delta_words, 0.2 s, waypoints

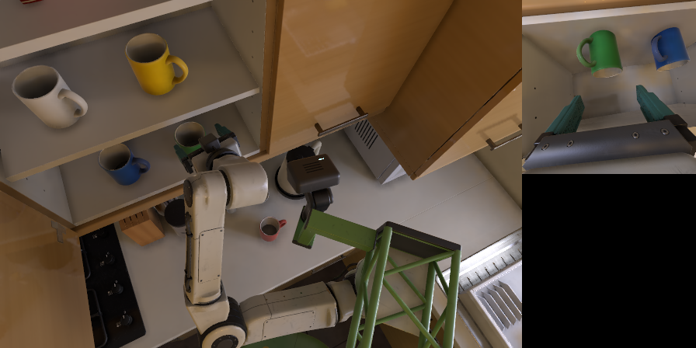R -122 651 390, -47 53 71, -84 0 -55, 94. Camera 1342, 2 90 43, 100 -3 0

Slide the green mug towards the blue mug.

done
